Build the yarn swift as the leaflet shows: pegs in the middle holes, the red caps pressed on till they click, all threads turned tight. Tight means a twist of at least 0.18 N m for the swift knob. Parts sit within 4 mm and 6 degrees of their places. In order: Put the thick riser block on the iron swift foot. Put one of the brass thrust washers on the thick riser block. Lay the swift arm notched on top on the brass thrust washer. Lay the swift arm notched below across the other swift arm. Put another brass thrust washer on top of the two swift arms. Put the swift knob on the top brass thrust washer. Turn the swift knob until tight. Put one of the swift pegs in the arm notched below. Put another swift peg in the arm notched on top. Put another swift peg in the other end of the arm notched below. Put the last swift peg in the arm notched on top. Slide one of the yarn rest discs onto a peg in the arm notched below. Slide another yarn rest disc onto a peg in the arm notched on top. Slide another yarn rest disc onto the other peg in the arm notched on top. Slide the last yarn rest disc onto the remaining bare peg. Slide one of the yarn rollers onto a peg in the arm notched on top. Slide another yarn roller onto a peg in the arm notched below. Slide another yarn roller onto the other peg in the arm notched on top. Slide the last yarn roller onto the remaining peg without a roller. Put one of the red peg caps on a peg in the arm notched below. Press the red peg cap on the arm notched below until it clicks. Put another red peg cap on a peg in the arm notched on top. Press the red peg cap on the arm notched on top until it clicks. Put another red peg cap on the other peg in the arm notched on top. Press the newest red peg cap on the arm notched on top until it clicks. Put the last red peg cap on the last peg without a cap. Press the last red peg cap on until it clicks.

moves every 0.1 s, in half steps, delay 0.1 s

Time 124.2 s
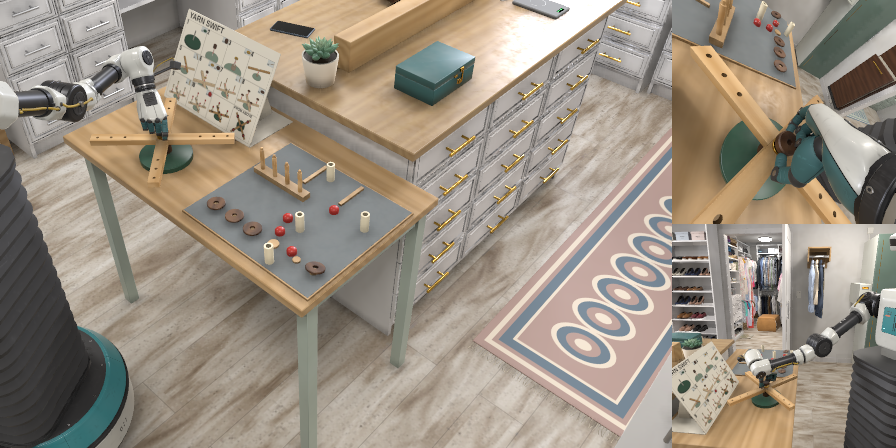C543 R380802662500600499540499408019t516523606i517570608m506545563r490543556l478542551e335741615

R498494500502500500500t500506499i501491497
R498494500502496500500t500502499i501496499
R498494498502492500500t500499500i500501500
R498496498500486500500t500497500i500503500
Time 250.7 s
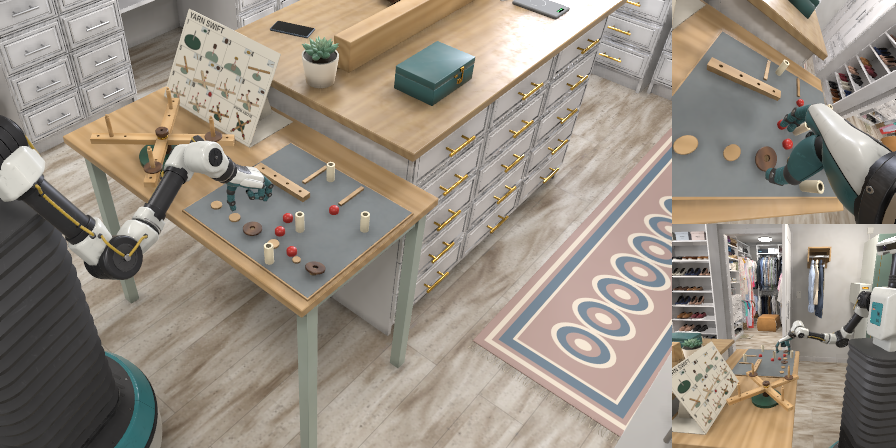C543 R452796582500600501586500551072t515503624i524590626m506590625r490540566l479539560e387768506

R501524492
R496512500
hold
hold
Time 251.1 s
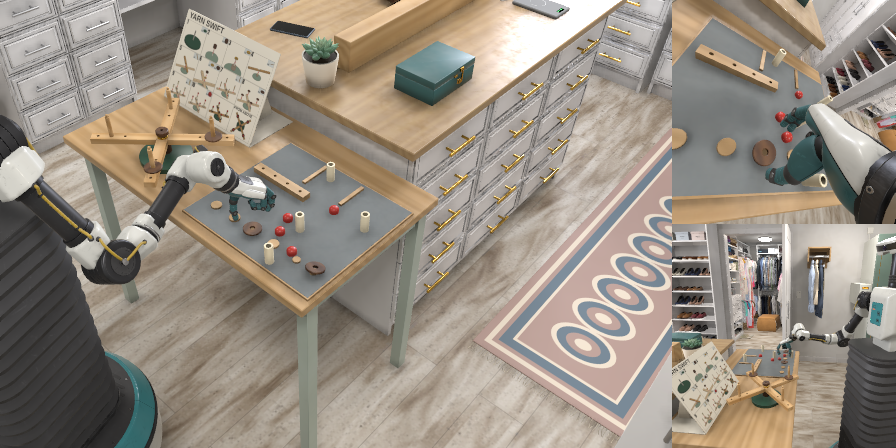C543 R453801580500600501587499549072t515503624i524590626m506590625r490540566l479539560e387768502

hold
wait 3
R500498502
hold
hold
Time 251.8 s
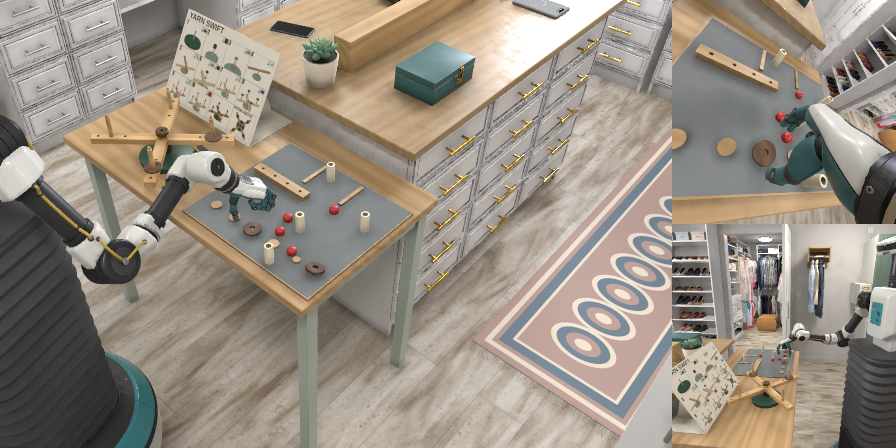C543 R453801580500600501587499549072t515503624i524590626m506590625r490540566l479539560e387768502

hold
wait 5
R496520500498502500500t500505500i500496500m500495500
R496544498
R496558498t500505500i500496500m500495500
